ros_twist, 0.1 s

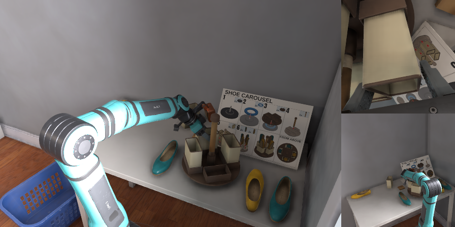R 479 -296 136, 23 -63 -74, 93 36 -1, 69. Camera -599 -334 925, 83 17 -53, 20 -98 0

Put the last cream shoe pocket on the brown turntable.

twist: {linear: {x: -0.005, y: 0.010, z: 0.059}, angular: {x: 0.02, y: -0.03, z: 0.00}}
gripper: {position: 0.069}
